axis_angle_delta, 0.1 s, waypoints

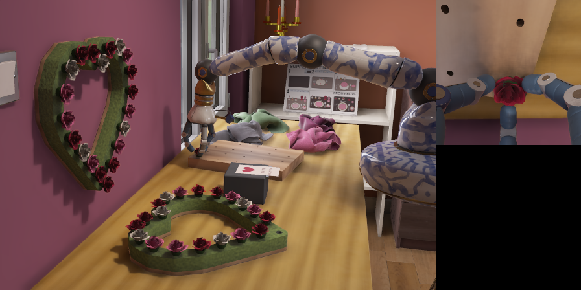R 727 -37 58, 10 0 -100, 52 86 5, 31, tips 0 -24 147, 21 12 146, -20 11 146. Base. Camera 300 1563 529, 21 -94 -27, -97 -23 1

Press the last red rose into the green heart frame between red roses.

position: 0.0 0.0 0.8; gripper: 1.6; thumb: 0.0 0.5 -0.1; index: -0.6 -0.4 -0.2; middle: 0.6 -0.4 -0.2
base: 0.0 0.0 0.0
